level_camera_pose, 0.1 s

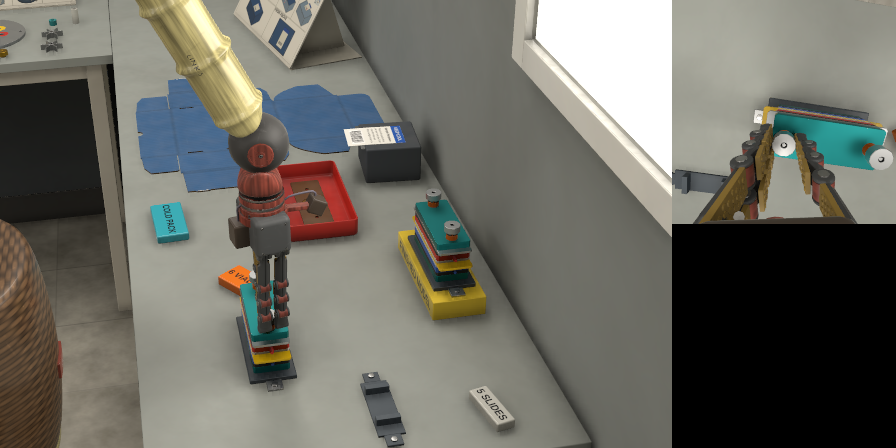R -111 949 1349, 0 100 0, -39 0 92, 25. Base. Camera 1059, -1 51 86, 100 1 0
R472737587500600500461500592025 B500500500

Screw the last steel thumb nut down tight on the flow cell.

R472737587501600500465500594045
